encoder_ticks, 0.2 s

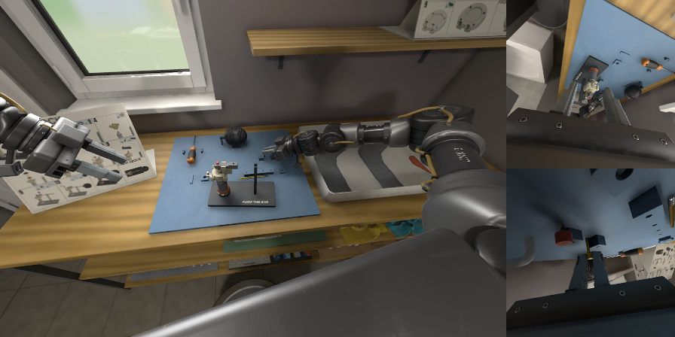R joints 83 52 -113 101 -7 -7 84, 633 -226 875, 58 58 -57, -70 71 0, 10. L joints 107 55 -82 118 -69 31 76, 461 213 1096, 1 -56 -83, 100 0 1, 46. Torso joints 704. Base. Head -16 50. Camera 125 -21 1396, 62 -18 -76, -28 -96 0
2995,2639,764,3192,1965,1966,3003,10,3262,2669,1110,3386,1257,2398,2917,46,704,0,0,2048,1865,2612

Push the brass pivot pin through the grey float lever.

3017,2647,771,3209,1938,1965,3015,7,3263,2670,1111,3387,1257,2398,2917,46,704,0,0,2048,1866,2612
